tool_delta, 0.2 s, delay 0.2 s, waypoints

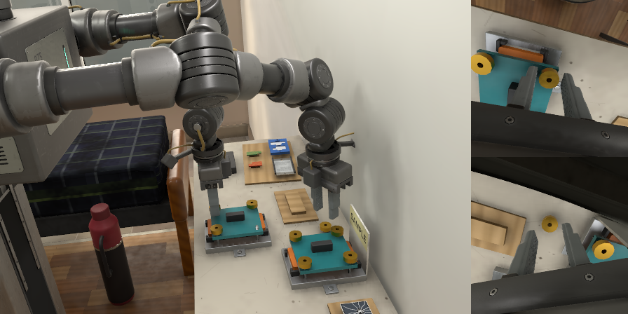R 151 535 808, 5 100 4, 59 0 -81, 34. L -90 533 849, 0 100 0, -10 0 100, 33. Camera 592, -4 44 90, 100 8 0

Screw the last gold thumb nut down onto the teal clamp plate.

R499500500 L500500500500500390500
